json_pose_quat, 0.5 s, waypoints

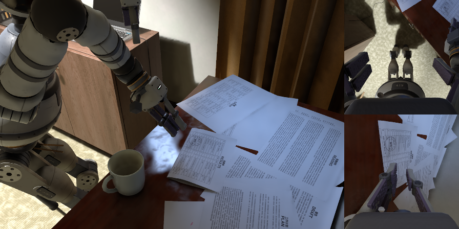R 416 -237 100, 53 -34 -78, 65 -43 63, 20. L 344 -11 283, 0 0 -100, 0 -100 0, 120. Camera 296 -875 668, 13 77 -63, 98 -20 -4
{"right": {"position": [0.416, -0.237, 0.100], "rotation": [0.294, 0.830, 0.446, 0.162], "gripper": 0.020}, "left": {"position": [0.344, -0.011, 0.283], "rotation": [0.001, 1.000, 0.000, 0.000], "gripper": 0.120}}

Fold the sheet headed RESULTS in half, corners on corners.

{"right": {"position": [0.413, -0.237, 0.120], "rotation": [0.274, 0.836, 0.450, 0.152]}, "left": {"position": [0.343, -0.011, 0.283]}}
